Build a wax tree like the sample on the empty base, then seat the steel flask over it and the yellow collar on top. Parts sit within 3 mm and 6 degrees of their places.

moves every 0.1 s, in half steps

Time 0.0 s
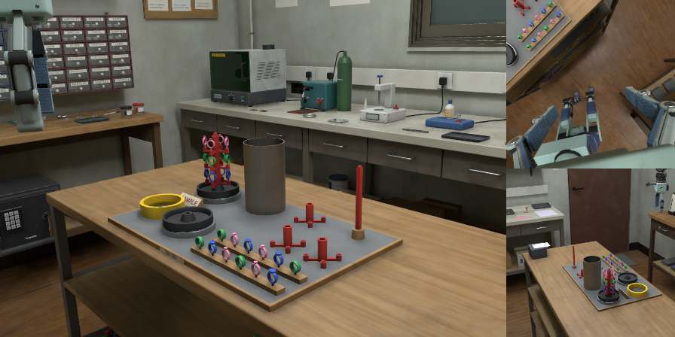C515 R436522402501600500531500405138e350438421

hold
B503499500
B512496500
B524492500
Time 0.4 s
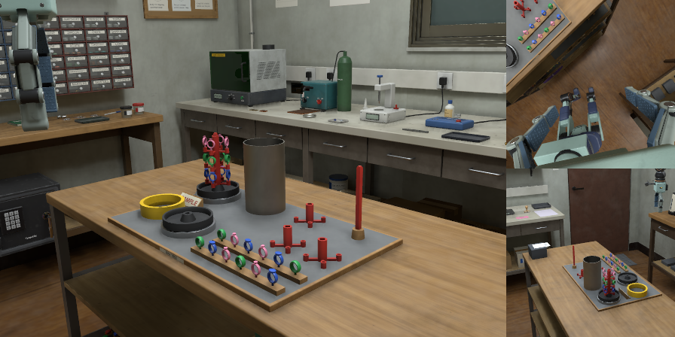C515 R438522402501600500531499405138e352438420

B537489500
B547486499
B553484499
B559482500
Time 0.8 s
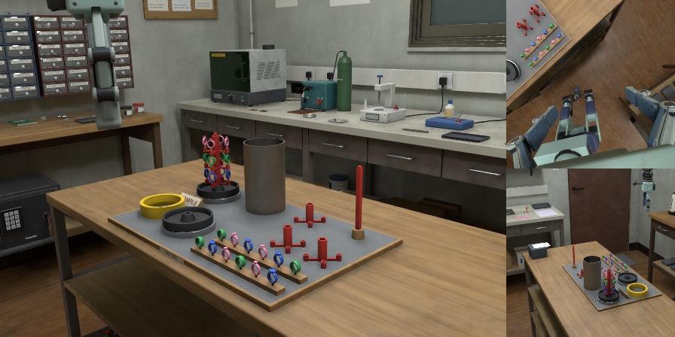C515 R460522402501600500531500405138e372438421

B561481500
B561481499
B557482499
B553483500
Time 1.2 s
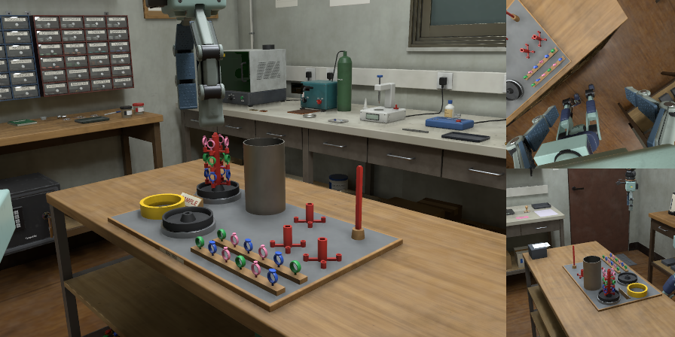C515 R488522402500600500530500405138e400438421

B545486500
B536489500
B524492500
B512496500
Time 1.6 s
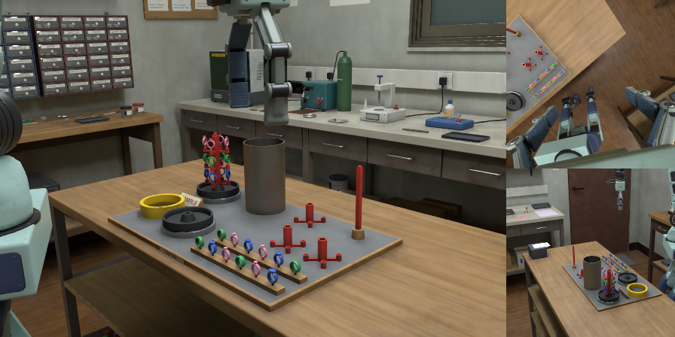C515 R503523402500600500530500405138e417439421

hold
hold
hold
hold
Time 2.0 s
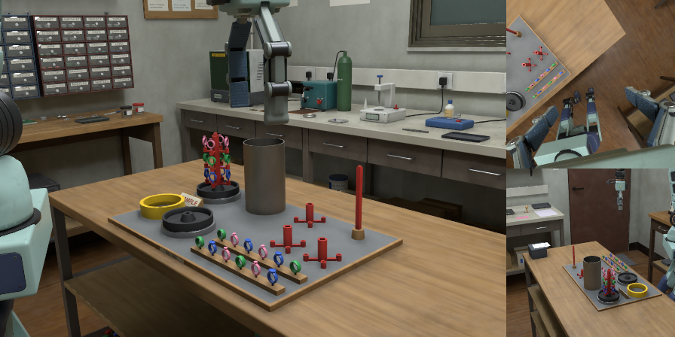C515 R502522402501600500530500405138e417438421

hold
hold
R507504512500500500460
R517510528500500500460
R530518553500496500460
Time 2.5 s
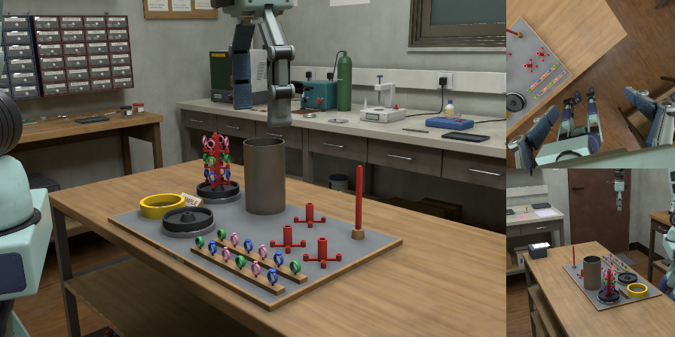C515 R504523404501600500530500405131e418439421

R542524574500494500460
R550528589500490500460
R554532596500486500460
R555532600500484500460
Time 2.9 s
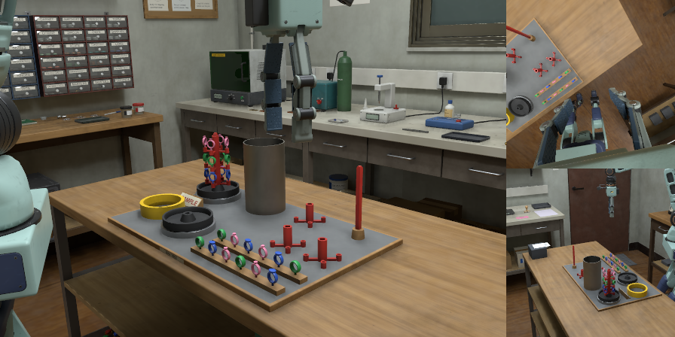C515 R514529423500600500537500407076e428441424

R556532598501484498460
R555532600501484498468
R554532598502484499500
R554532598502486499500
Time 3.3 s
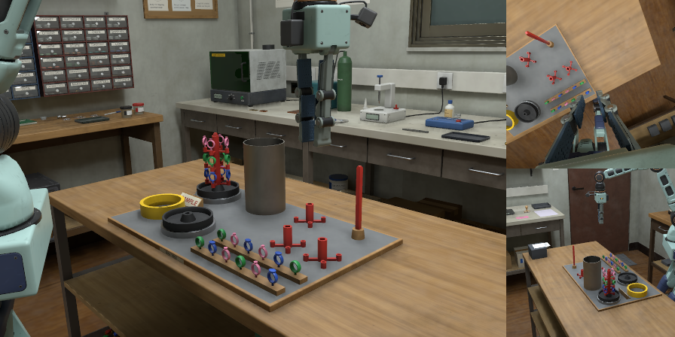C515 R526536444500600500548500412030e441447430

R556532598501486498500
R556532598501484498500
R556532598501484498500
R556532597502484499500
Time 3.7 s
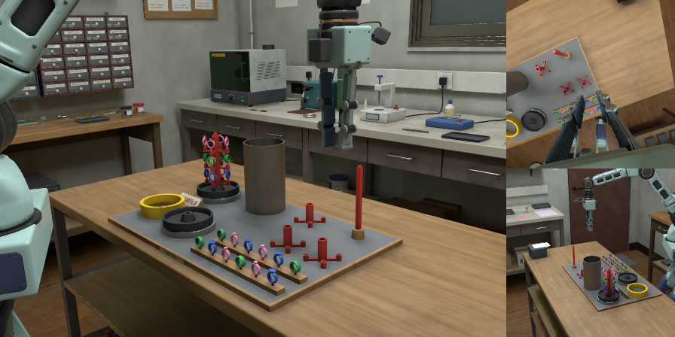C515 R537543466500600500558500418029e456457438

R556532597502484499500
R553532595501486498500
R549532592501488498500
R541534577
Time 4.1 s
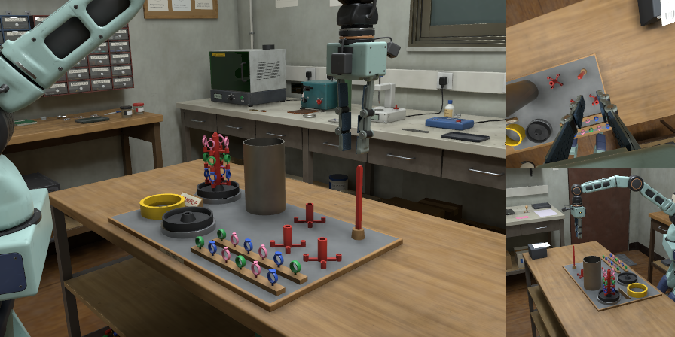C515 R548550487500600500566500425029e469475450

R532534554501496498500
R518528529
R509522511
R504512501
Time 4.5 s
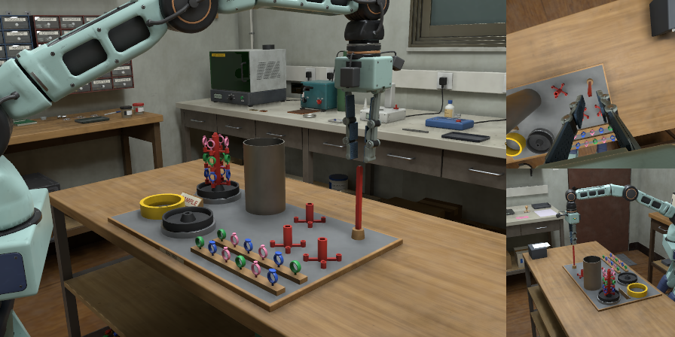C515 R553556495500600500567500426029e474486455

hold
R500498500
hold
hold
hold
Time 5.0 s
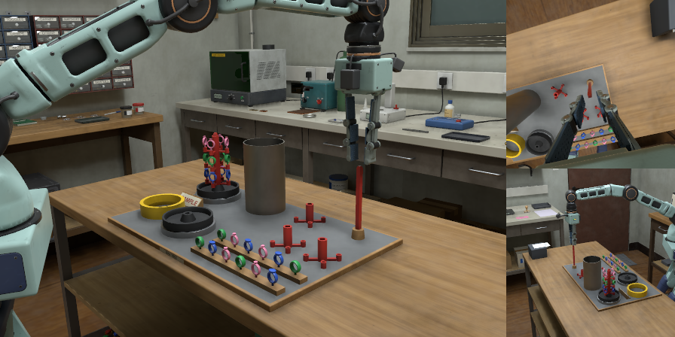C515 R553557495500600500567500426030e474486455

hold
R499516502
R497534503
R498556501
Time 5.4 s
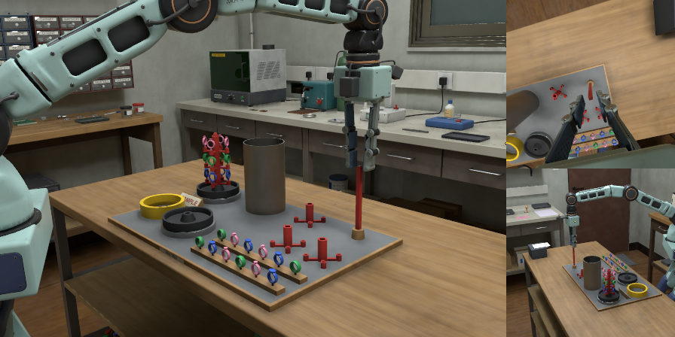C515 R553562495500600500567500426029e474486455

R500566500
R500564500
R500552500
R500536500
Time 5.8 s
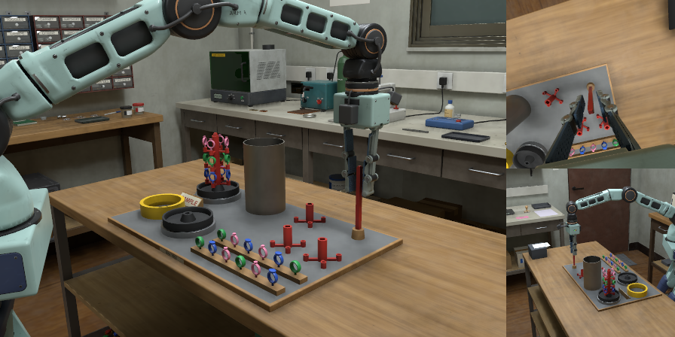C515 R553574495500600500567500426029e475488456

R500522500
hold
R500502500
hold
R500500500502500501478
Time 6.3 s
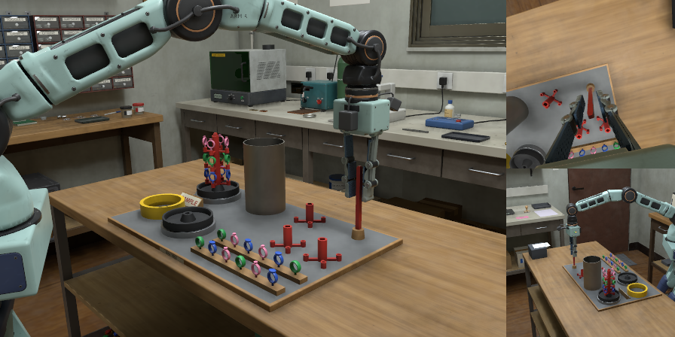C515 R553576495500600500567500426029e475489456

hold
R500498500500500500500
hold
R500500500
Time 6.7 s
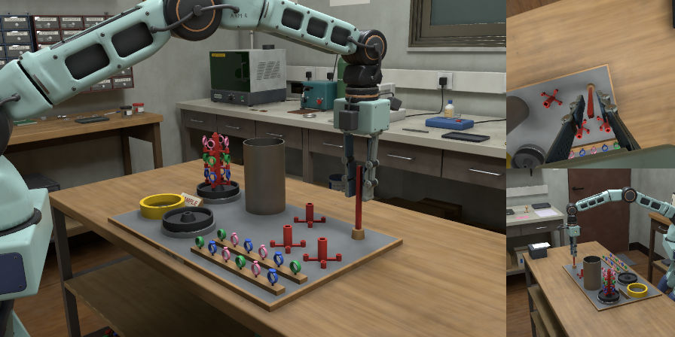C515 R553576495500600501567501426029e476489456

hold
hold
hold
hold
hold
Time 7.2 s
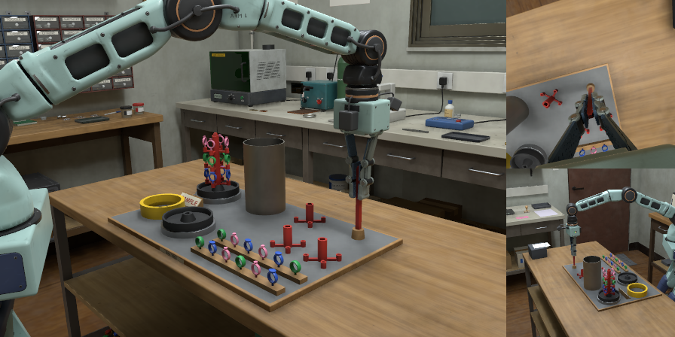C515 R553576495500600501567501426008e476489456

R500486500
R500472500
R491458503
R475458505
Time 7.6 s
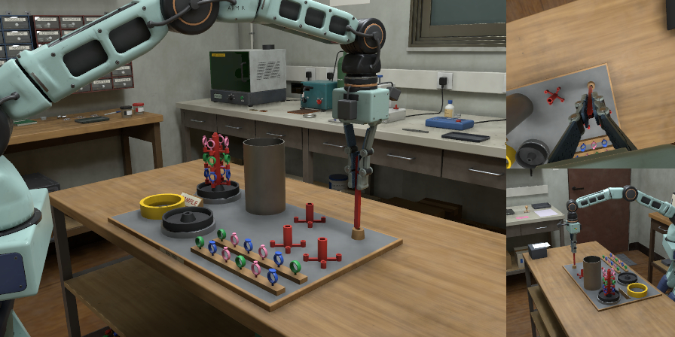C515 R551570495500600501567501426008e474486455

R444466512
R413478517
R392486524
R384490525
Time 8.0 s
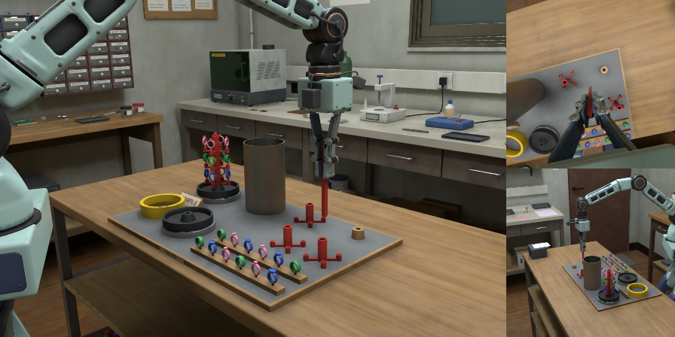C515 R532565499501600501567500426008e463470454

R382494525
R382494525
R382492525
R382492525
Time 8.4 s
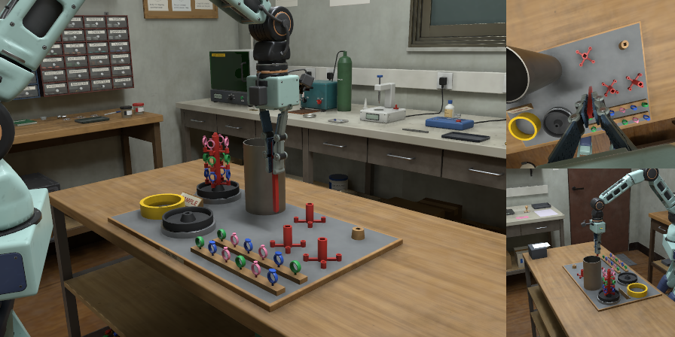C515 R507564505501600501567500426008e448456453

R381492527
R384492525
R386492526
R387494526
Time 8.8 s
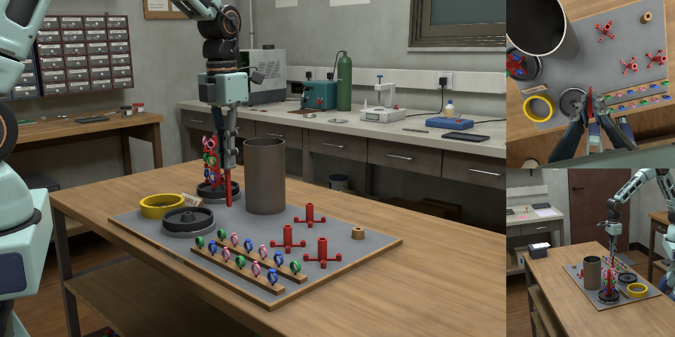C515 R481562510501600501567500426008e434448452

R397494523
R409498518
R429506514
R446512513
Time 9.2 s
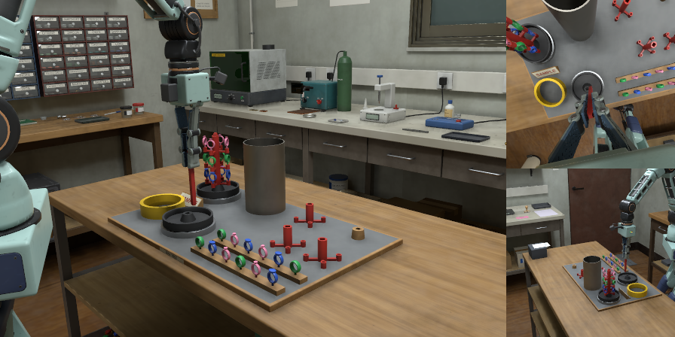C515 R463563514501600501567500426008e425444450

R470516508
R489516503
hold
hold
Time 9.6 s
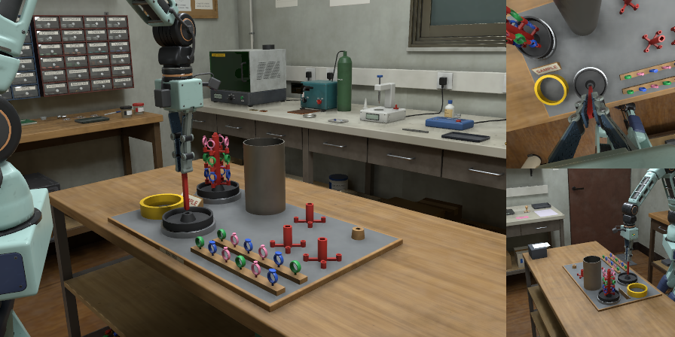C515 R460565514500600501568500426008e424445451

hold
hold
R500502500
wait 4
R501504502502502501500
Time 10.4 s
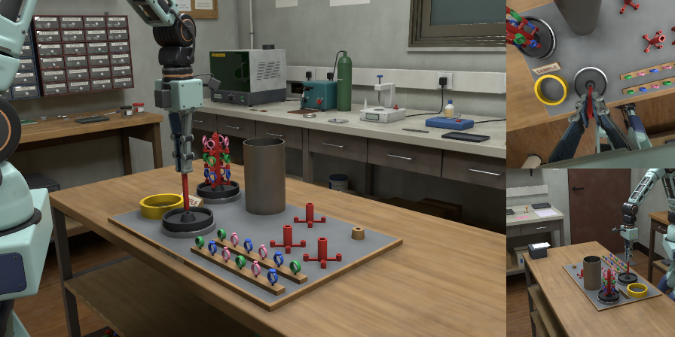C515 R460565514500600501568501426008e424445451

R501506502502504501500
R502506501
R500508500
R500510500
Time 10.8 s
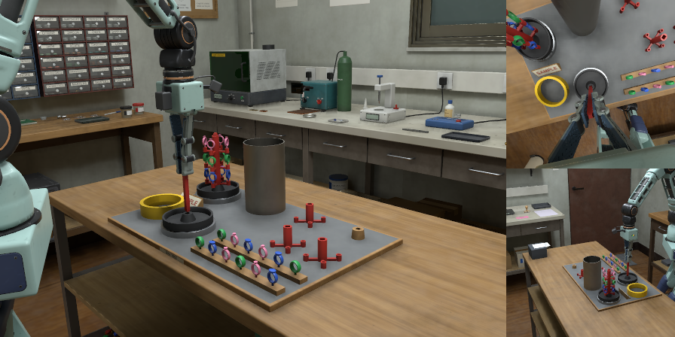C515 R460567515500600502566501425008e425445452

R500510500
R500510500
R500510500
R500510500
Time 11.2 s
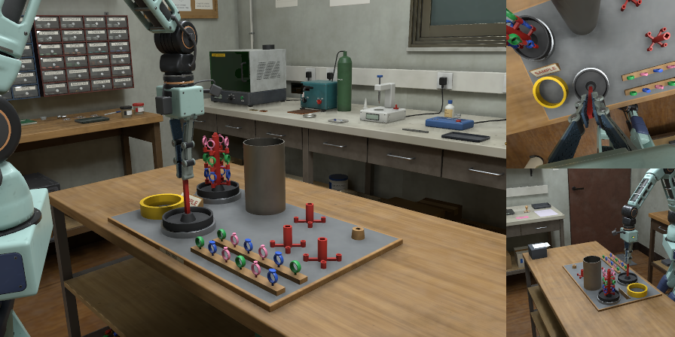C515 R460569515500600502566501425008e426446453

R500512500
R500512500
R500508500
R500504500
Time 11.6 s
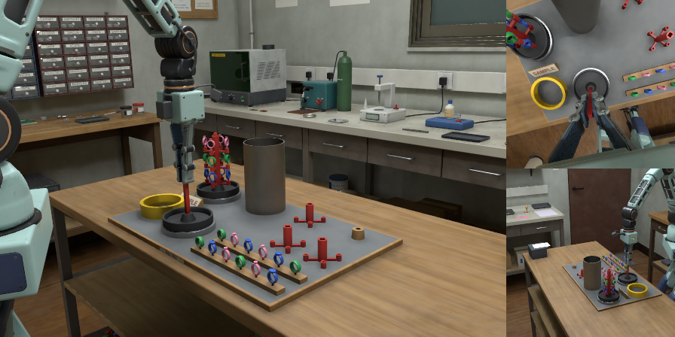C515 R460571515500600502566501425008e427446454

hold
hold
R500500500500500500522
hold
hold
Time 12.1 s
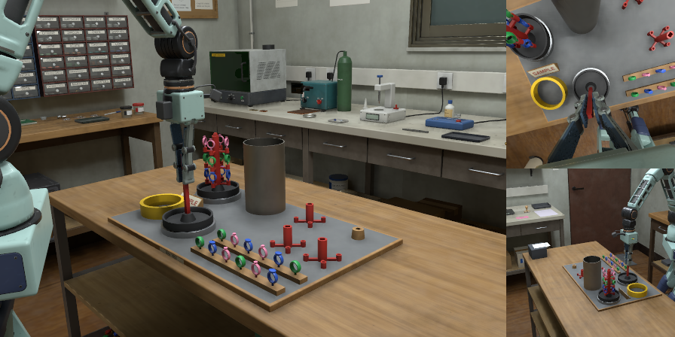C515 R460571515500600502566501425016e427446454

hold
hold
hold
hold
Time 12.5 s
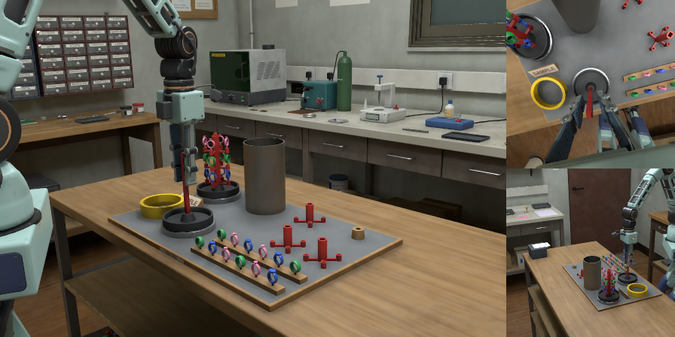C515 R460571515500600502566501425030e427446454

hold
hold
R500484500
R501468502
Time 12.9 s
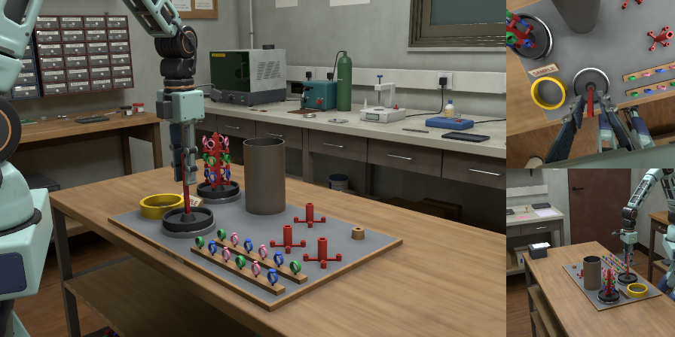C515 R460570515500600502566501425030e426446453

R515462513
R532468526500500500504
R553484539498498499500
R569500540
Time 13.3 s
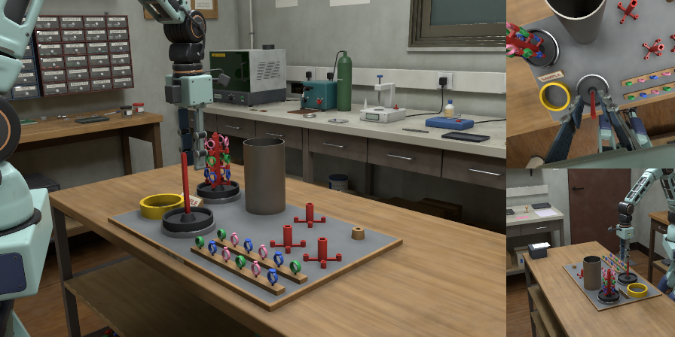C515 R467563520500600501567501425034e428447455

R583512515500496500500
R590520479
R592524444502496499500
R592524425501494498500
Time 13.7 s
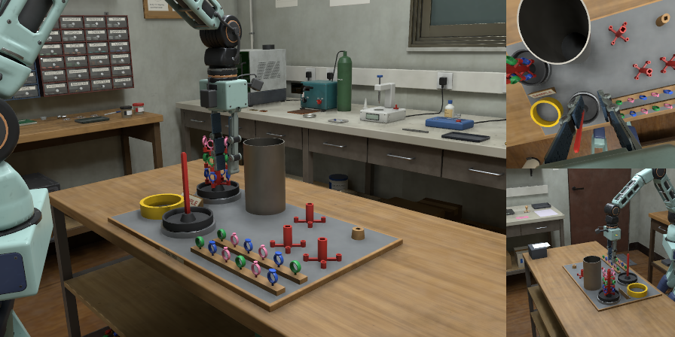C515 R486567517500600501569501427034e438453457

R589524412500494500500
R587526407500494500500
R581530405501494498500
R577534411499494498500
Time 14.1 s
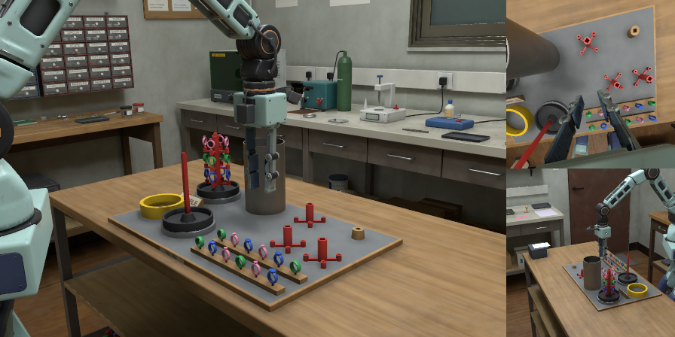C515 R505573498500600501572501431034e447455450

R561542429
R544546451
R525540474
R509530490
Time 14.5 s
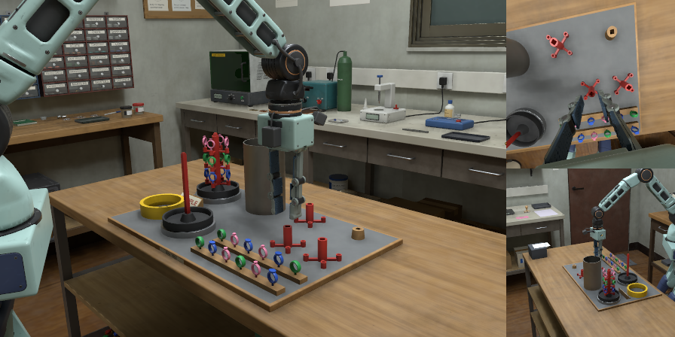C515 R515582486500600501573501432034e455460448

R501516498
hold
hold
hold
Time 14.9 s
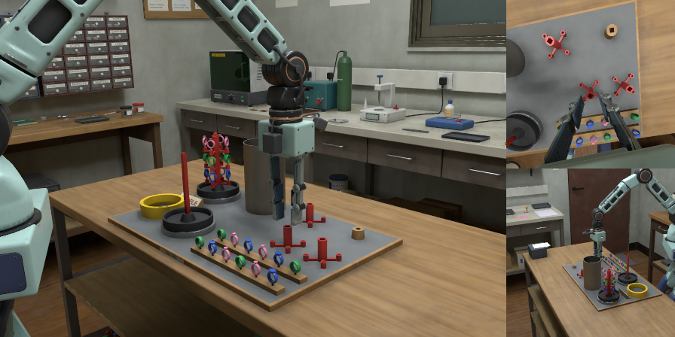C515 R515584486501600501573500432034e456461448

hold
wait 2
R502512501
R502526501
R500538500
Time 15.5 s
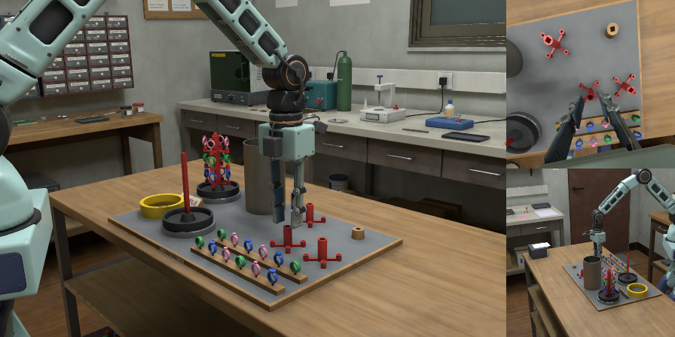C515 R515587486500600501573500432034e457462449

R500538500
R498530499
R500518500
hold
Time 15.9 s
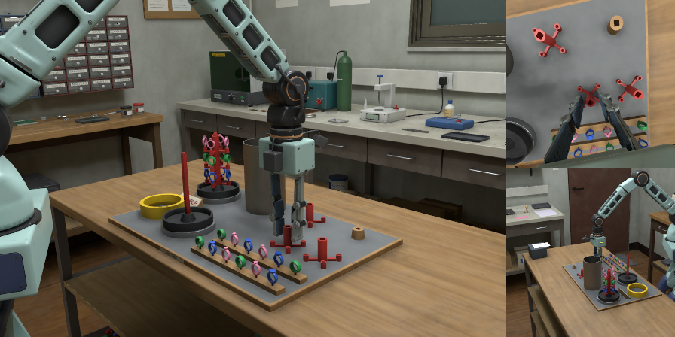C515 R515593486501600501573500432034e460465450

hold
R500500500500500500482
hold
hold
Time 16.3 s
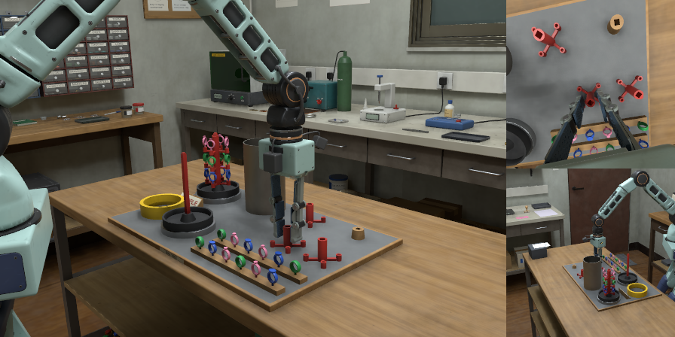C515 R515594486500600501573500432027e460465450

hold
hold
hold
R500486500
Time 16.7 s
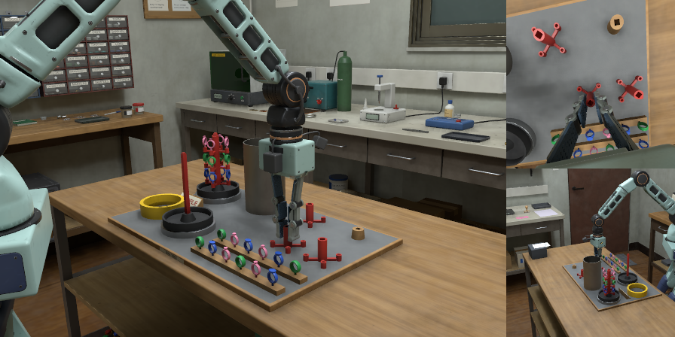C515 R515593486500600501573500432018e460465450

R498468501
R485446508500502500500
R468432517500506500500
R443426531500520500500
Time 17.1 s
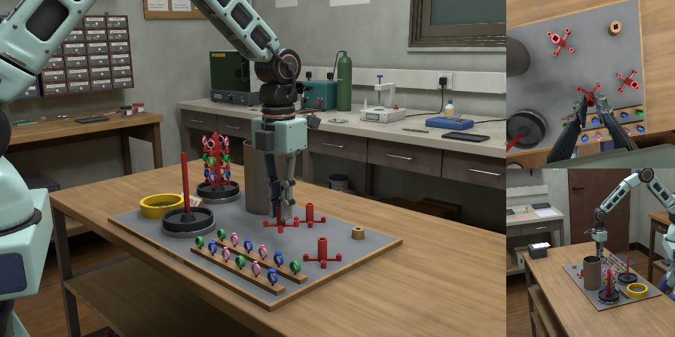C515 R510581489501600501570500429018e454459449

R423424541500534500500
R413426547499540502500
R410426548499542502500
R411426546499542502500
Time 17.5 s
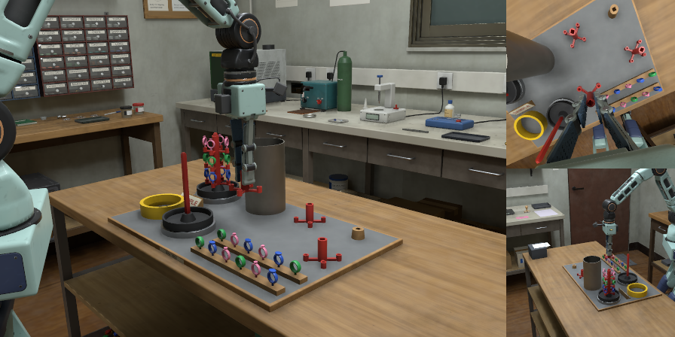C515 R492565498501600501546500411018e437449449

R410426548499544502500
R412426549499544502500
R415428547499542502500
R422436543501536502500
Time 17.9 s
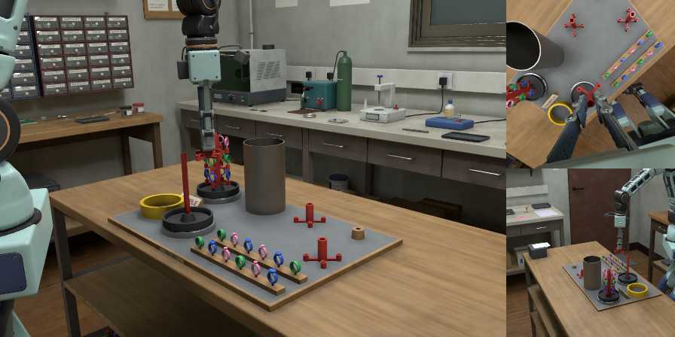C515 R473549508501600501516500401018e423443446

R432444538501530502500
R445460531499518502500
R455476524499510502500
R473498515
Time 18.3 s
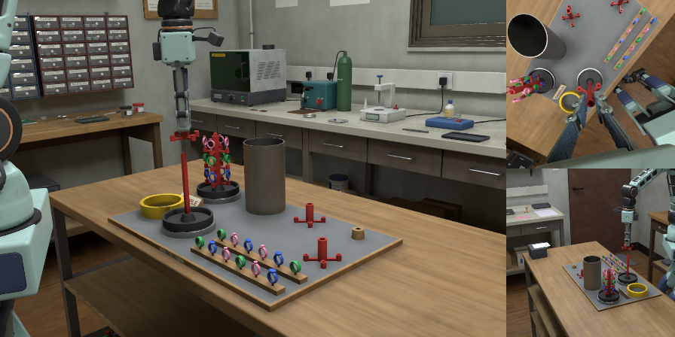C515 R461541514500600501504501400018e417441444

R489510507
R498512501
hold
R500500500
hold
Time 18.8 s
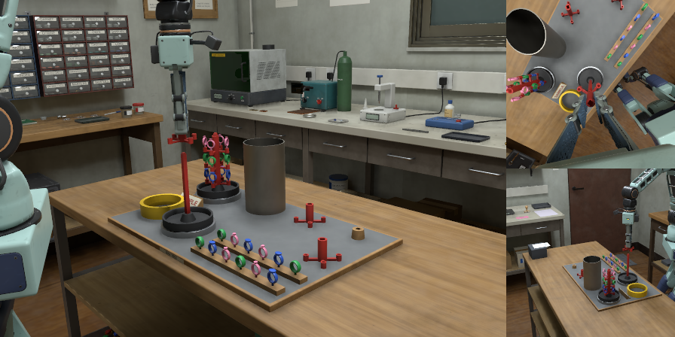C515 R460543515500600501504501400018e417441445

R500500500
hold
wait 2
R500508500
R499516502501500498500
